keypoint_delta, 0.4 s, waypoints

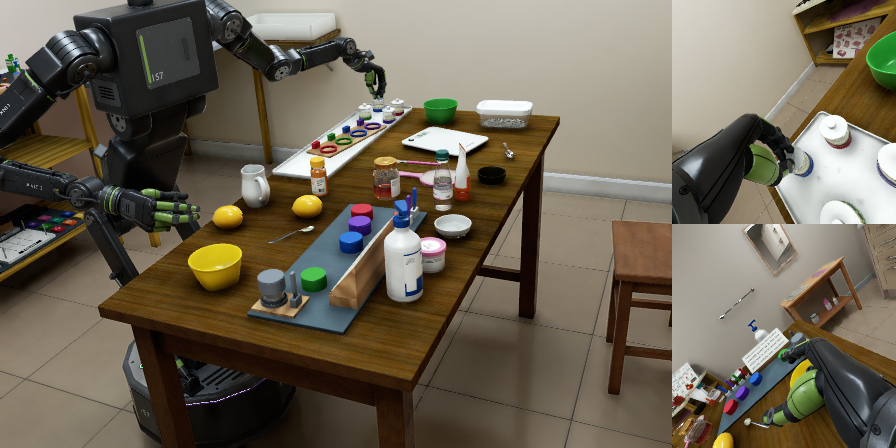R -371 601 1344, 88 26 39, 41 1 -91, 83, tips 15 -3 125, 23 95 127, 7 96 126, -10 40 66, -21 39 60. L 86 701 2387, 8 100 0, -75 6 -66, 2, tips 16 -36 123, 24 -57 125, 6 -50 125, -10 -43 56, -22 -41 51. Base. Camera 1514, -4 45 89, 100 9 0

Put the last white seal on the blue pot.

R500501499498499504502498496t500500500i501505498m500500500r500501500l500500500 L500499501485500488512499512t500509501i500491500m500484500r500502504l500500500 B499500500
